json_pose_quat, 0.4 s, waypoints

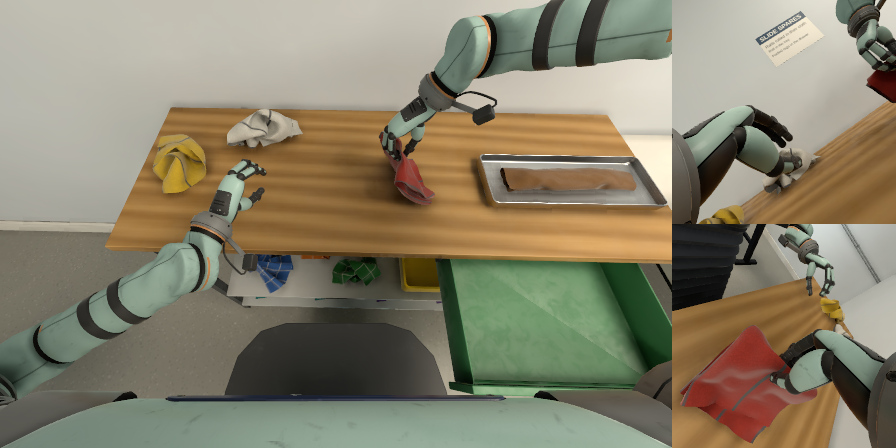R 499 -133 955, 3 -15 -99, -14 98 -15, 1, tips 14 33 103, 18 46 105, 4 46 105. L 438 148 943, 73 -34 -60, -61 7 -79, 23, tips 12 -21 104, 18 -57 106, 4 -57 106. Base. Head 0 55. Camera 125 0 1355, 47 0 -88, 0 -100 0
{"right": {"position": [0.499, -0.133, 0.955], "rotation": [0.008, -0.069, 0.995, -0.074], "gripper": 0.001, "thumb": [0.014, 0.033, 0.103], "index": [0.018, 0.046, 0.105], "middle": [0.004, 0.046, 0.105]}, "left": {"position": [0.438, 0.148, 0.943], "rotation": [0.201, -0.551, 0.703, -0.402], "gripper": 0.023, "thumb": [0.012, -0.021, 0.104], "index": [0.018, -0.057, 0.106], "middle": [0.004, -0.057, 0.106]}, "base": [0.000, 0.000, 0.000], "head": [-0.002, 0.959]}

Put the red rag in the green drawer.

{"right": {"position": [0.477, -0.171, 1.013], "rotation": [0.002, -0.040, 0.998, -0.048], "gripper": 0.000, "thumb": [0.014, 0.046, 0.098], "index": [0.017, 0.038, 0.101], "middle": [0.004, 0.041, 0.103]}, "left": {"position": [0.437, 0.148, 0.943], "thumb": [0.013, -0.021, 0.104], "middle": [0.004, -0.058, 0.106]}}
